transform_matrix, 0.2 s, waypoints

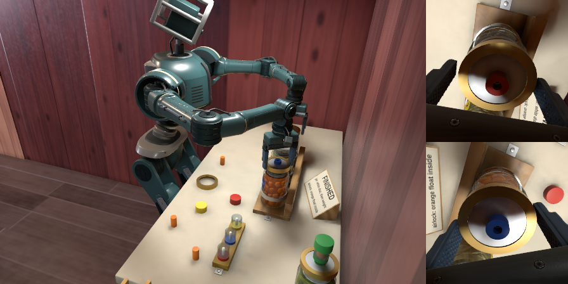R 483 -170 184, 1 -1 -100, -81 -59 0, 90. L 482 131 186, 0 -1 -100, 100 -1 0, 99. Base. Camera 595 -1185 791, -29 83 -47, 94 34 2
right matrix: 0.586 -0.810 0.005 0.483 -0.810 -0.586 -0.008 -0.170 0.010 0.001 -1.000 0.184; gripper: 0.090
left matrix: 0.014 1.000 -0.002 0.482 1.000 -0.014 -0.005 0.131 -0.005 -0.002 -1.000 0.186; gripper: 0.099
base: 0.000 0.000 0.000

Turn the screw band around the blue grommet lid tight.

right matrix: 0.556 -0.831 0.006 0.484 -0.831 -0.556 -0.007 -0.169 0.009 -0.001 -1.000 0.185; gripper: 0.103
left matrix: 0.018 1.000 -0.003 0.482 1.000 -0.018 -0.005 0.131 -0.005 -0.003 -1.000 0.186; gripper: 0.080
